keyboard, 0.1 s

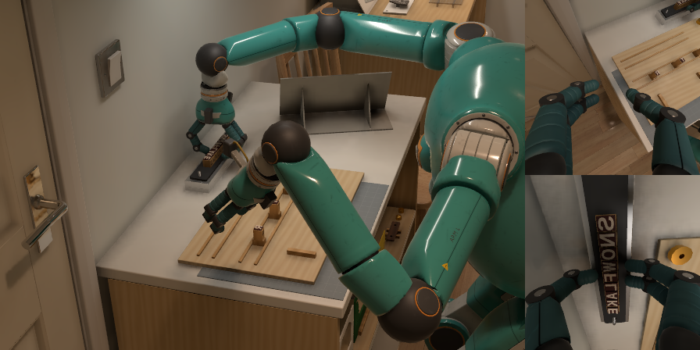R -141 918 1733, -2 100 0, 95 2 -32, 33, tips 0 -27 129, 12 23 131, -12 23 130. L -86 763 1226, -41 79 46, 75 0 66, 38, tips 0 28 145, 12 -27 146, -12 -27 146. Base. Camera 943, -2 49 87, 100 4 0

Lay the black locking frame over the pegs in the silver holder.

R> d1 f1 x15 index 0 1 0 middle 0 1 1
